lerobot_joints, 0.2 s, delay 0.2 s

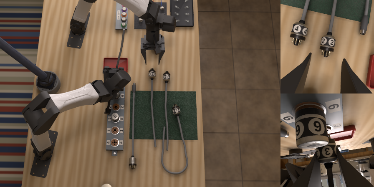R joints 45 11 115 18 54 -39, 296 49 866, -7 76 -65, -99 -10 -1, 30. L joints 3 19 104 49 61 105, 437 162 871, 9 -49 -87, -98 -18 0, 53. Camera 523 -541 2390, -7 34 -94, 98 19 0
{"right_j1.pos": 45.3, "right_j2.pos": 11.2, "right_j3.pos": 114.6, "right_j4.pos": 17.6, "right_j5.pos": 54.3, "right_j6.pos": -38.8, "right_grip.pos": 40, "left_j1.pos": 2.7, "left_j2.pos": 19.4, "left_j3.pos": 103.8, "left_j4.pos": 49.4, "left_j5.pos": 61.0, "left_j6.pos": 104.8, "left_grip.pos": 70}

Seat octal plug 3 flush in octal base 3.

{"right_j1.pos": 44.9, "right_j2.pos": 11.2, "right_j3.pos": 114.6, "right_j4.pos": 17.4, "right_j5.pos": 53.9, "right_j6.pos": -39.0, "right_grip.pos": 27, "left_j1.pos": 2.7, "left_j2.pos": 19.4, "left_j3.pos": 103.8, "left_j4.pos": 49.4, "left_j5.pos": 61.0, "left_j6.pos": 104.8, "left_grip.pos": 70}
